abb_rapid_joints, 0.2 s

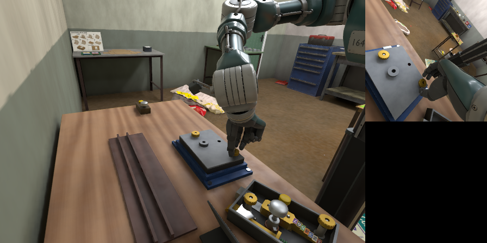R joints 82 2 -109 73 106 -101 -151, 439 43 67, 0 1 -100, -75 -66 0, 31, tips 15 24 125, 24 70 125, 7 69 125, -10 40 66, -21 39 60. Torso joints 812. Base. Camera 667 450 361, -17 -88 -45, -98 17 4
MoveAbsJ [82.0,1.8,-109.3,72.7,106.5,-100.9,-150.8], vmax, fine, tool0;
g_MoveTo 30.8;
Set_thumb [14.8,23.9,124.6];
Set_index [23.8,70.1,125.1];
Set_middle [6.7,69.3,124.7];
Set_ring [-10.2,40.1,65.9];
Set_little [-21.2,38.6,59.7];
Set_torso [812.4];
Set_base [0.0,0.0,0.0];

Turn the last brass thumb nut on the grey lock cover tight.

MoveAbsJ [83.6,-0.5,-112.6,78.4,96.7,-102.5,-166.1], vmax, fine, tool0;
g_MoveTo 30.7;
Set_index [23.7,69.7,125.9];
Set_middle [6.7,69.4,124.7];
Set_ring [-10.3,40.0,65.9];
Set_little [-20.8,38.7,59.7];
